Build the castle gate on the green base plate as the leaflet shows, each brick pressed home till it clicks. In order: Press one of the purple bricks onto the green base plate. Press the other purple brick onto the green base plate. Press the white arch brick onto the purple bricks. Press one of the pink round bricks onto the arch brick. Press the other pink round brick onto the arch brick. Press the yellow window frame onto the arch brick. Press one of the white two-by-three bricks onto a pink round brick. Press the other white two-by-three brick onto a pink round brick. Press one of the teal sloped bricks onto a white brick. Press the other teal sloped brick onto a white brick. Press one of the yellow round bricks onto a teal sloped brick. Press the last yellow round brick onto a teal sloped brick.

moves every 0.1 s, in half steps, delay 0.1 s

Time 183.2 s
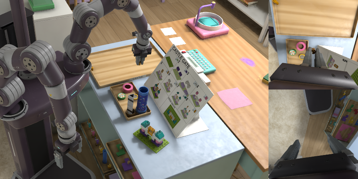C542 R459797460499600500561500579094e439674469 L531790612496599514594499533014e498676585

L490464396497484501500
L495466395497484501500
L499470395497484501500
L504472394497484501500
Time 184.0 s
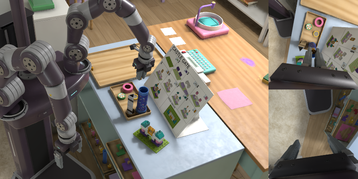C542 R459797460499600500561500579094e439674469 L533778567492599513584499555014e492668561

L524498391496484500500
L527506395496484499500
L528520399496484499500
L526536403498486499500
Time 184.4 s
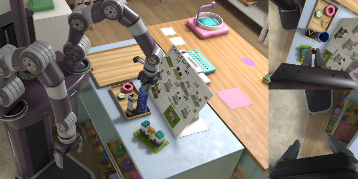C542 R459797460499600500561500579094e439674469 L539780544491599512576500564014e498672551

L524556413498488499500
L521572429496490499500
L514576452496492499500
L508570473
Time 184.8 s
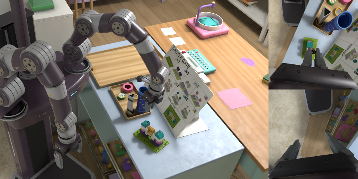C542 R459797460499600500561500579094e439673469 L543795529489599511571500570014e508684541

L503556486
L500542494499498497500
L499526497
L500514500
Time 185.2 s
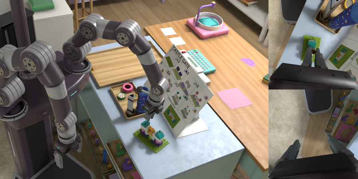C542 R459797460499600500561500579094e439673469 L544804527490599510570500571014e512691538

hold
hold
L498498499
hold
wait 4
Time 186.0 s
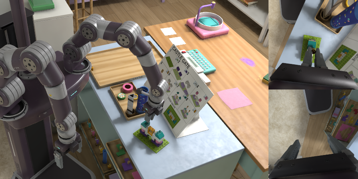C542 R459797460499600500561500579094e439674469 L544805527490599510570500571014e512692538

hold
hold
L497498501
hold
L499498502
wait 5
L497502501
L496508500
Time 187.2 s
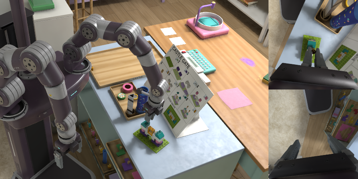C542 R459797460499600500561500579094e439674469 L544805527490599510570500571014e512692538

L496510500
L497508501
L497508501
L497508501
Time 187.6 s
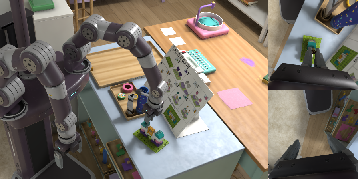C542 R459797460499600500561500579094e439673469 L544808527490599510570500571014e513694538

L498506499
L498504499
L497504501
hold
